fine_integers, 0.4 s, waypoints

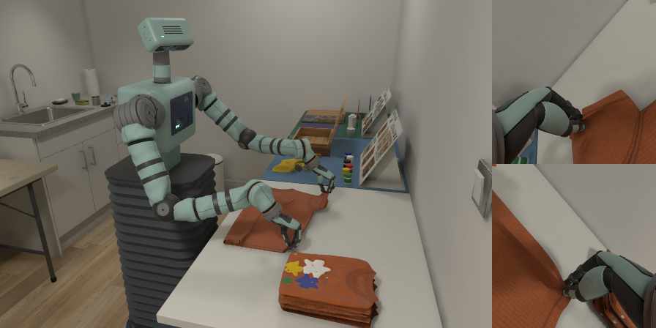R 543 -228 30, 5 0 -100, 100 -1 5, 0, tips 12 30 105, 17 42 105, 3 42 107. L 621 122 59, 6 0 -100, -100 2 -6, 0, tips 13 -32 105, 19 -42 106, 5 -41 106. Base. Camera 707 -1239 690, -27 90 -35, 96 28 -3
54315,-22763,3010,22096,21786,542,0,1184,2999,10532,1735,4176,10531,264,4235,10714,62108,12153,5854,-21735,22123,-616,0,1264,-3165,10514,1855,-4235,10560,477,-4069,10586,0,0,0

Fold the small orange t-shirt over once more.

52838,-22690,4285,21739,21437,1248,32,1641,6263,8939,1546,2292,9548,440,2859,9945,57845,12283,9205,-21407,21791,-1307,0,1642,-6416,8824,1514,-2297,9544,400,-2953,9948,2,6,1
